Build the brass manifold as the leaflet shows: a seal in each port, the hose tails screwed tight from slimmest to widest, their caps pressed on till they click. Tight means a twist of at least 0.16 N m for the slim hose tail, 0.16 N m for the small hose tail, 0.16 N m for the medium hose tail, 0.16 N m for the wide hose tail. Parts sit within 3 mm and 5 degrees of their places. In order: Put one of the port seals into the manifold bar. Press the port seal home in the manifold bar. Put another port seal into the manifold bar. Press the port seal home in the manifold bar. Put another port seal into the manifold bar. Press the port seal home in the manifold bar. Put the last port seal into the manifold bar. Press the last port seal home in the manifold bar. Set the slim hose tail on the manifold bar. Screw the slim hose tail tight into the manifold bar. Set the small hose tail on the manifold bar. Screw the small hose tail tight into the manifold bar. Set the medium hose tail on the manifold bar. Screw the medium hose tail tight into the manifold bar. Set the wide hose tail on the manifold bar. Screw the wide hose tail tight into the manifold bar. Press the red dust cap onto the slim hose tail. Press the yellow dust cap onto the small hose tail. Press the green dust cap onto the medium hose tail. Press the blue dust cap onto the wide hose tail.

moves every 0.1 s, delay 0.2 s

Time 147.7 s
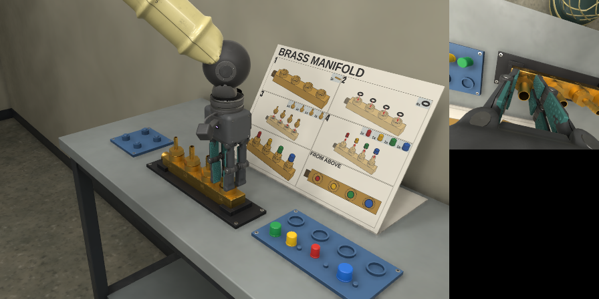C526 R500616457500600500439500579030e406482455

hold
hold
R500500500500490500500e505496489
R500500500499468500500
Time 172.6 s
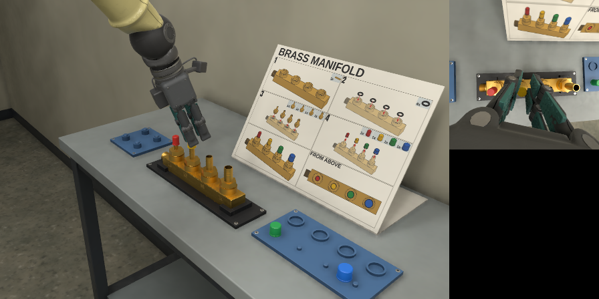C526 R482604481530594512538500407018e406465411

R500506500
hold
hold
R499501500
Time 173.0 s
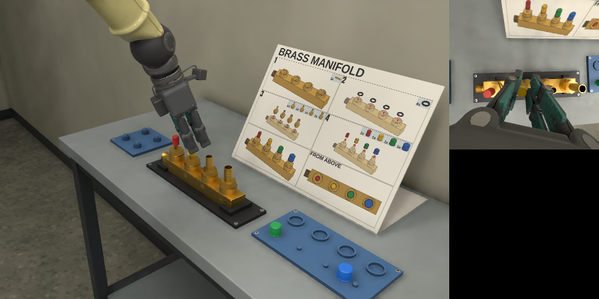C526 R482608481531594513538500407018e407466413

R499499500
hold
hold
R499498500500500500514
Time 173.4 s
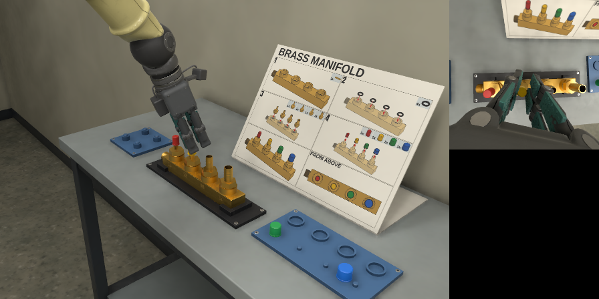C526 R482608481531594512538500407018e407466413

R499498500500500500511
R500499500
hold
hold
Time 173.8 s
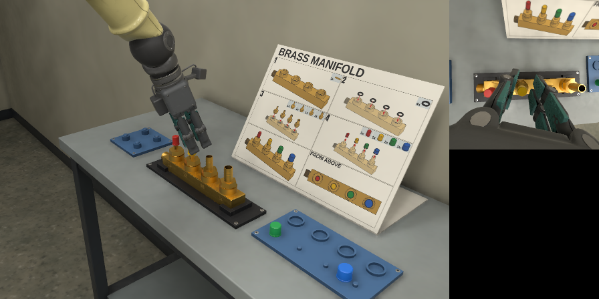C526 R482608481531594513538500407029e407466413

hold
hold
R503490495500500500503
R509482489
R519484476500502500500
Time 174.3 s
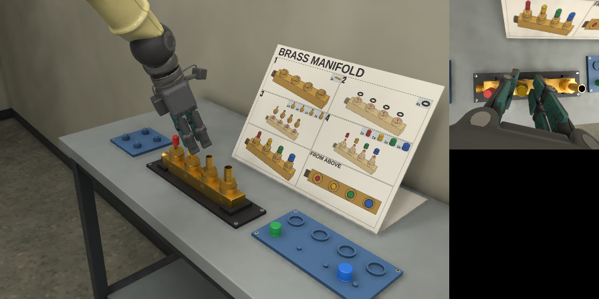C526 R482608481531594512538500407029e407466413

R529491465500503500500
R535497461500503500500e518505466
R535500459500503500500e519507468
R534502458500503500500
